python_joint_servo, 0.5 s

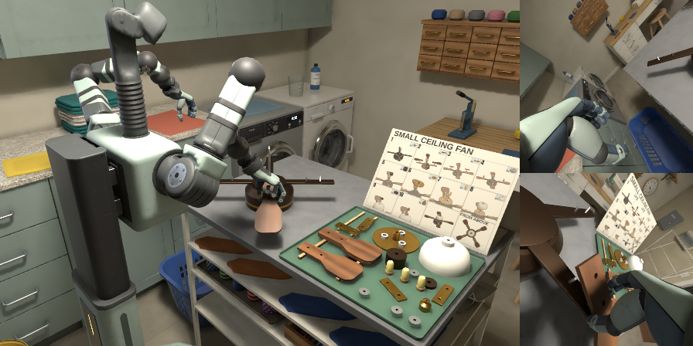R joints 141 0 48 133 66 -9 68, 391 -151 116, -6 -4 -100, 70 -72 -1, 36, tips 12 14 104, 20 60 105, 5 65 105, -8 36 47. L joints 170 62 44 123 79 -9 -28, 426 331 282, 0 0 -100, -99 -17 0, 48, tips 13 -9 104, 17 -70 106, 4 -70 105, -10 -71 103. Torso joints 727. Base. Camera -383 -919 712, 63 66 -42, 72 -69 -1
right.servo_j([2.462, -0.001, 0.835, 2.316, 1.152, -0.157, 1.182])
right.gripper.move(0.036)
right.move_thumb(0.012, 0.014, 0.104)
right.move_index(0.020, 0.060, 0.105)
right.move_middle(0.005, 0.065, 0.105)
right.move_ring(-0.008, 0.036, 0.047)
left.servo_j([2.966, 1.080, 0.761, 2.149, 1.372, -0.150, -0.490])
left.gripper.move(0.048)
left.move_thumb(0.013, -0.009, 0.104)
left.move_index(0.017, -0.070, 0.106)
left.move_middle(0.004, -0.070, 0.105)
left.move_ring(-0.010, -0.071, 0.103)
torso.move(0.727)
base.move(0.000, 0.000, 0.000)

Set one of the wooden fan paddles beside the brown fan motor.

right.servo_j([2.432, -0.017, 0.821, 2.311, 1.147, -0.129, 1.199])
right.gripper.move(0.000)
right.move_thumb(0.014, 0.037, 0.099)
right.move_index(0.018, 0.051, 0.103)
right.move_middle(0.005, 0.051, 0.102)
left.move_index(0.018, -0.070, 0.105)
left.move_middle(0.003, -0.070, 0.106)
